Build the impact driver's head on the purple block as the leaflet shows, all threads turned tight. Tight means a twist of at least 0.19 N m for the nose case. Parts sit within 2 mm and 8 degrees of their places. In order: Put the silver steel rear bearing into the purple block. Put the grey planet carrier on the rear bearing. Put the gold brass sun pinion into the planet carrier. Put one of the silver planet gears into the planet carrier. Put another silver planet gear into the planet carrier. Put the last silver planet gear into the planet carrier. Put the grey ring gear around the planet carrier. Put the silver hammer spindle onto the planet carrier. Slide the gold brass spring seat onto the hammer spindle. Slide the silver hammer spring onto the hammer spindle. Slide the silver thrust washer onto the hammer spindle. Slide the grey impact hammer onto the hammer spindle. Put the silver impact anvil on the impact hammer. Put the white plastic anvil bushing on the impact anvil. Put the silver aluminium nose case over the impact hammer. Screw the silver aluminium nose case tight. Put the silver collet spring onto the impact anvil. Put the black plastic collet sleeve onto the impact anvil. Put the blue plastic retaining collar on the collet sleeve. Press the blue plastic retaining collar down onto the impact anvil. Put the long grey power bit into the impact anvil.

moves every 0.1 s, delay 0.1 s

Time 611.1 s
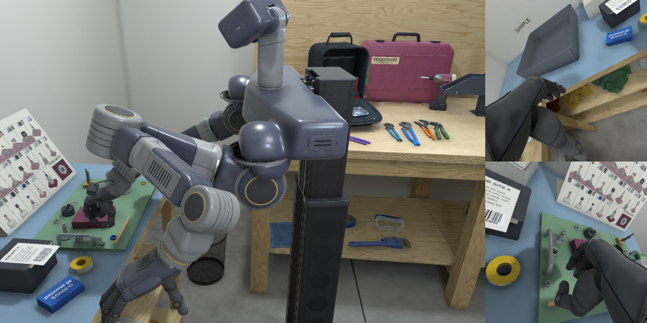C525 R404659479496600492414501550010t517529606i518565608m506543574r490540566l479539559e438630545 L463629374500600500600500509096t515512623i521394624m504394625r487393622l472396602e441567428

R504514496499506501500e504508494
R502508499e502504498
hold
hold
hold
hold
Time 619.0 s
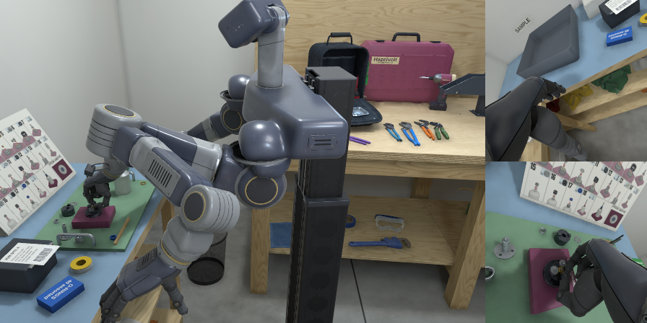C525 R391661510495599491413501550004t518533606i518559608m506544565r490542559l478541553e450632569 L463629374500600500600500509096t515512623i521394624m504394625r487393622l472396602e441567428

Rt500495500i500504500
Rt500497500i500504500m500500501r500500501l500500501
Ri499503500m500499504r500500502
Rl500500502
R501497500m500500504r500499503
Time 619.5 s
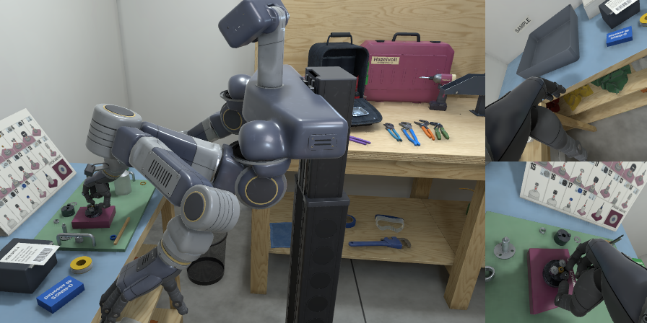C525 R391661510495599491413501550011t518528606i518564607m506544568r490541560l478541554e450632569 L463629374500600500600500509096t515512623i521394624m504394625r487393622l472396602e441567428

R501494500m500500504r500498503l500500502
R501490500m500500504r500498503
R501487500r500500502l501498503
R501486500m500500502r500501503l501499503
R501486500r500500502l500500502
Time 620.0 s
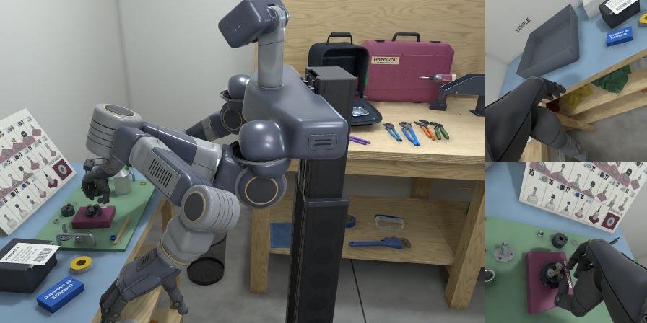C525 R391656510495599491413501550011t518529606i518565607m506543573r491540564l479540557e449631569 L463629374500600500600500509096t515512623i521394624m504394625r487393622l472396602e441567428

R501491500r499500502l500500502
Re498496502
hold
R501499501
Rl500499500
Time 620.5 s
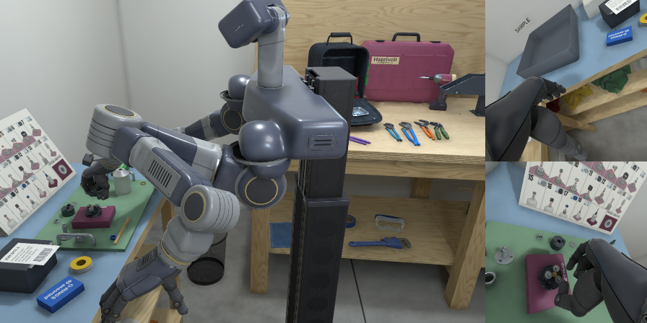C525 R391653510496599491413501550011t518529606i518565607m507543574r490540566l479540559e447629569 L463629374500600500600500509096t515512623i521394624m504394625r487393622l472396602e441567428

hold
Rt500499501i500502502m500500501
Rt500493509i499510511m499501512
Rt501479517i501524517m498511532
Rt500468516i504534514m499540547
Rt498468508i504527506m501559538
Ri505514501m502547519
